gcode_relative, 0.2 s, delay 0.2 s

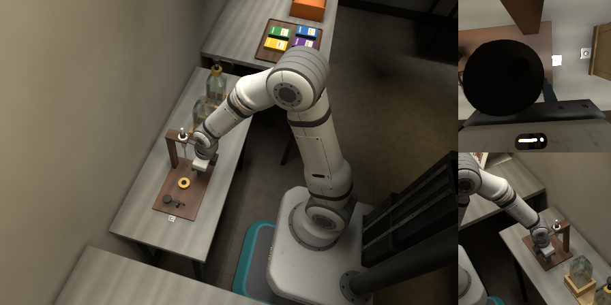R 470 -93 35, 12 0 -99, 0 -100 0, 29. Camera 269 402 948, 12 -54 -83, -96 -28 5

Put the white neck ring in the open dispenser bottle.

G91 G1 X-7.5 Y-22.7 Z38.7 A0.0 B0.0 C0.0 S20.1
